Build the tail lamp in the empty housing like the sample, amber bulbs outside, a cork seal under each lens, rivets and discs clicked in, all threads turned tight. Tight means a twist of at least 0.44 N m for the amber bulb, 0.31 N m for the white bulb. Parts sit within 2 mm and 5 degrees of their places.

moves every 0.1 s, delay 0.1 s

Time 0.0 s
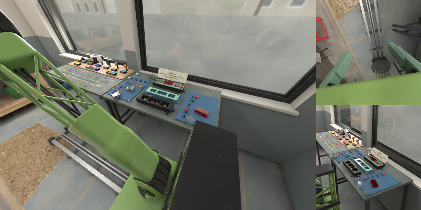C542 R280588374500600500545500590104e387509331 E436542

hold
B499500497
B496500488
B492500476
B488500464
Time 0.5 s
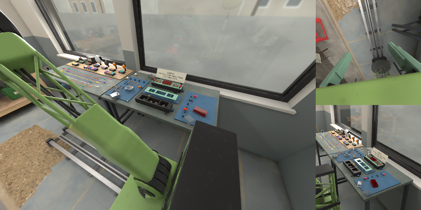C542 R280588374500600500545500590104e386509330 E436542

B485500453
B482499443
B479498435
B477497429
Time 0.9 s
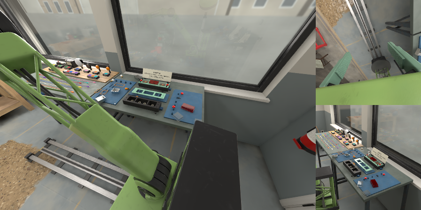C542 R281588374500600500545500590104e387509331 E436542

B475495425
B475493423
B475492422
B476491423
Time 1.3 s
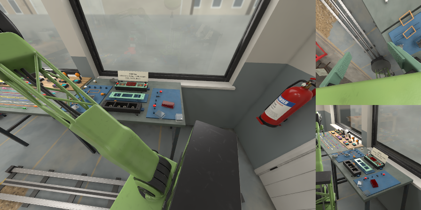C542 R280588374500600500545500590104e387509331 E436542

B477490426
B480490431
B483490439
B486490448
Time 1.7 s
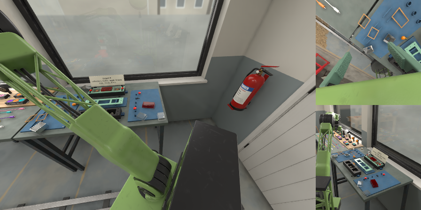C542 R280588374500600500545500590104e387509331 E436542

B489491457
B492494468
B495497480
hold
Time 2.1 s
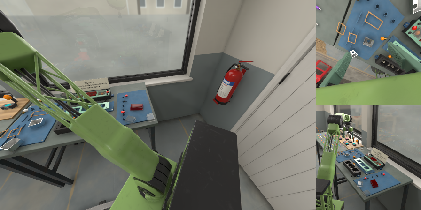C542 R280587374500600500545500590104e386509330 E436542

hold
hold
hold
hold
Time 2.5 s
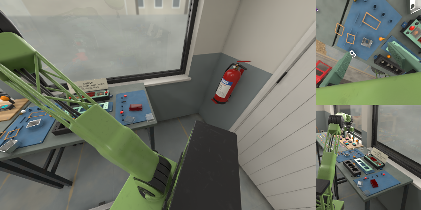C542 R280588374500600500545500590104e387509331 E436542

E508500
E531500
E564500
E598499
E621499
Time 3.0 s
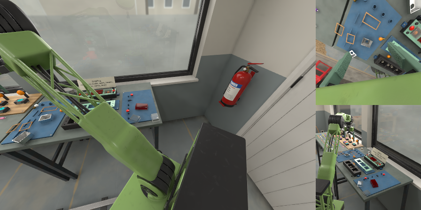C542 R297587396500600500554500584104e398509342 E443542

E629499
E619499
E594499
E558500
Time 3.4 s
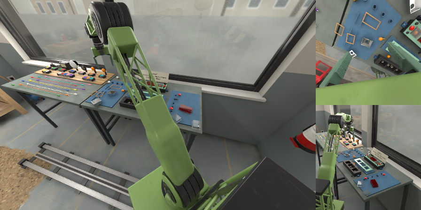C542 R407588475500600500589500546104e468509378 E472542

hold
hold
hold
hold
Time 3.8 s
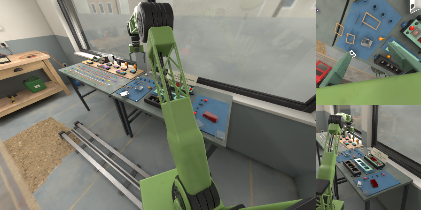C542 R457588489500600500596500528104e498509382 E484542

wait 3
R500495500e500495500
R500486500e500486500
R500479500e500479500
R500479500e500478500
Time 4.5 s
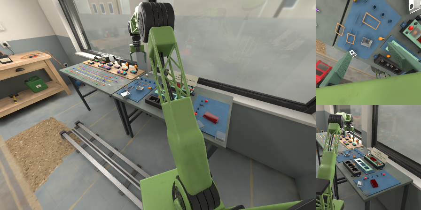C542 R458587489500600500596500528104e498509382 E484542

R500484500e500482500
R500491500e500490500
hold
hold
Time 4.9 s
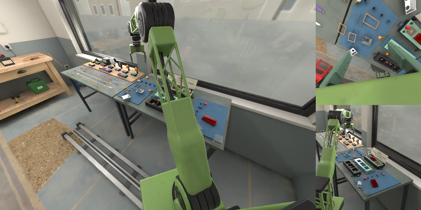C542 R458588489500600500596500528104e498509382 E484542

hold
hold
R511502492499499499500
R524505482497498498500
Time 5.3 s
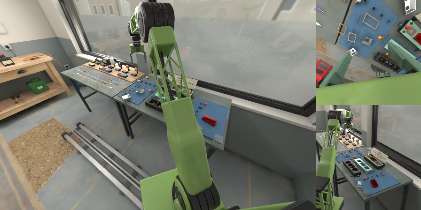C542 R458588489500600500596500528104e498509382 E484542

R539506472495496497500
R549509466494495496500
R554510462494495496500
R554510461494496496500
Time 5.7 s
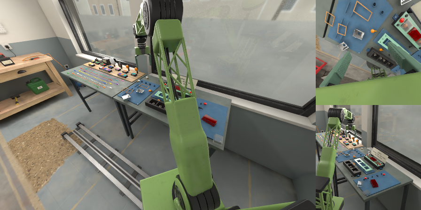C542 R476591476505600493594498534104e508499373 E484542

R553511462494496497500
R554510461493495497500
R554509461493495497500
R553510462494496497500
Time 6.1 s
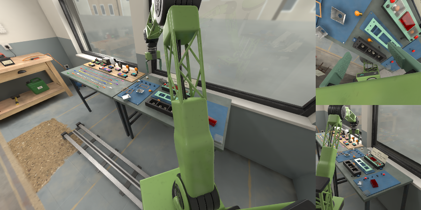C542 R497596462509599486592497539104e516492366 E484542

R554511462494497498500
R553510462494497498500
R550509464494497499500
R545508468495498499500
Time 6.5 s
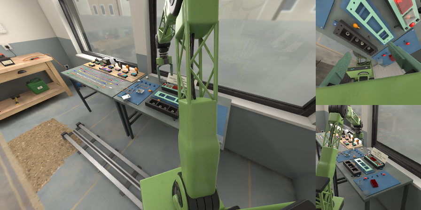C542 R520600445513597478590498544104e526486358 E484542

R534507477496498499500
R521504485
R509502493
R503500498499500500500
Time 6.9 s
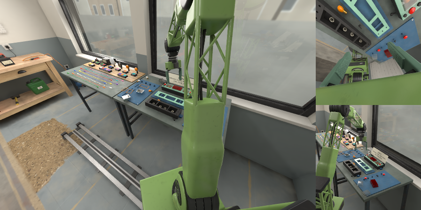C542 R534603435514595474588500547104e533483353 E484542

hold
hold
R488506506501497501460
R475514513501493502460
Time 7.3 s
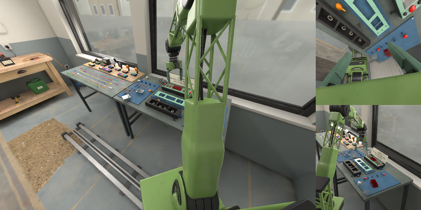C542 R535603434514595473588500548104e533483354 E484542

R460522521502489503460
R451526525503486505460
R446529528503485506460
R446530529503485505460
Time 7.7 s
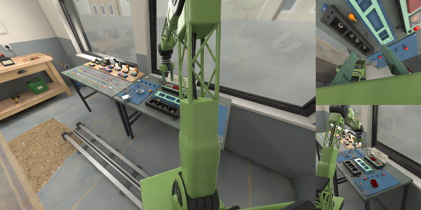C542 R520611442513596477580503560061e526488360 E484542

R445530528504486505472
R444529528505486506500
R445529529505486506500
R444530529505486506500
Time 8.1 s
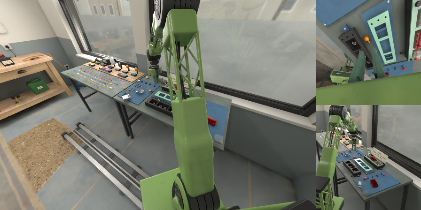C542 R493626456510599486563505578019e510499374 E484542

R444530529505487506500
R445529528506487505500
R447528527506488505500
R451525525506489505500
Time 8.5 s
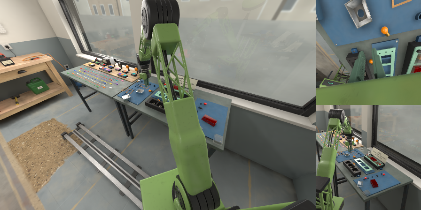C542 R473637466505600493548504588019e501508381 E484542

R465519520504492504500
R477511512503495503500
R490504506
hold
